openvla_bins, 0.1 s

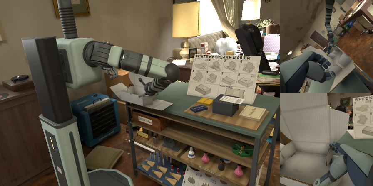R 47 11 1405, -48 41 78, 77 -22 59, 81, tips 13 -30 90, 24 109 91, 3 109 93, -11 109 89. L -202 -117 1594, 42 91 3, -64 27 72, 19, tips 12 -23 105, 18 -55 105, 4 -55 105, -11 -55 102. Base. Camera 1283, -9 -93 -35

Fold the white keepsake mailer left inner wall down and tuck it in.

128 128 128 128 128 128 255 128 128 128 128 128 128 128 128 128 128 128 128 122 134 137 121 131 120 61 128 128 128 128 128 128 128 128 128 128 128 128 128 128 128
